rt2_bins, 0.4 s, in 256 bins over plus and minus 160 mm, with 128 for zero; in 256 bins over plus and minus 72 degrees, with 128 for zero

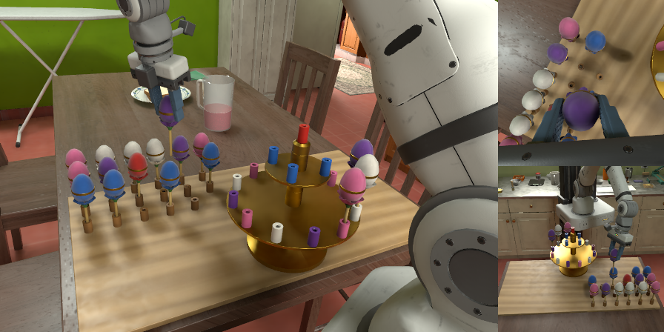R 656 -143 249, 4 -23 -97, -99 -17 0, 39. Base. Camera 77 297 535, 55 -68 -49, -75 -66 7

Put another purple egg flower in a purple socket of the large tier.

0 80 126 136 128 128 109 174 128 128 128
